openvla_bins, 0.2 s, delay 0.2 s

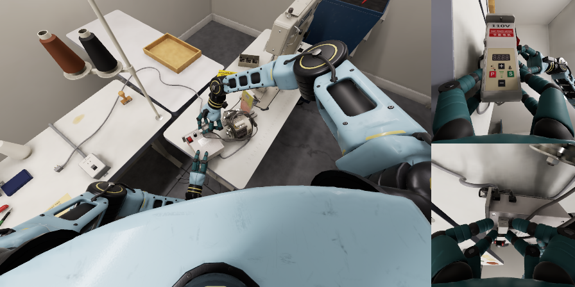R -46 -70 704, -31 63 71, 68 67 -30, 24, tips 19 -20 109, 19 20 109, -19 10 132, -19 -17 134. L -60 56 689, 18 -91 37, 2 -37 -93, 49, tips 19 29 130, 19 -36 131, -19 -36 131, -19 29 131. Base. Head -12 65. Camera 715, 0 -43 -90

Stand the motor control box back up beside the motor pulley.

128 129 129 128 128 128 54 128 128 128 128 128 128 128 128 128 128 128 128 128 128 128 128 128 128 77 128 128 128 128 128 128 128 128 128 128 128 128 128 128 128 128 128
